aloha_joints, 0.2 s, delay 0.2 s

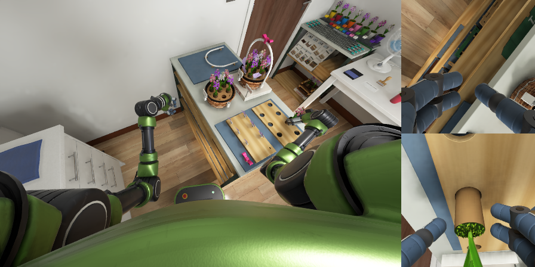R joints 55 18 88 13 -60 -157, 485 -656 74, 44 17 -88, -35 94 0, 46, tips 0 -32 146, 12 32 147, -12 31 147. L joints -5 8 112 31 -62 151, 612 90 152, 33 -24 -91, 74 -53 41, 13, tips 0 16 145, 12 -14 146, -12 -15 146. Torso joints 658. Base. Camera 96 -10 804, 45 -6 -89, -13 -99 0
[-0.096, 0.131, 1.947, 0.537, -1.078, 2.628, 0.11, 0.000, 0.016, 0.145, 0.012, -0.014, 0.146, -0.012, -0.015, 0.146, 0.968, 0.315, 1.533, 0.230, -1.047, -2.749, 0.36, 0.000, -0.032, 0.146, 0.012, 0.032, 0.147, -0.012, 0.031, 0.147, 0.658, 0.000, 0.000, 0.000]

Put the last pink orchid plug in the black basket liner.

[-0.096, 0.131, 1.947, 0.537, -1.078, 2.628, 0.11, 0.000, 0.016, 0.145, 0.012, -0.015, 0.146, -0.012, -0.015, 0.146, 0.968, 0.315, 1.533, 0.230, -1.047, -2.748, 0.25, 0.000, -0.024, 0.146, 0.012, 0.022, 0.147, -0.012, 0.023, 0.147, 0.658, 0.000, 0.000, 0.000]
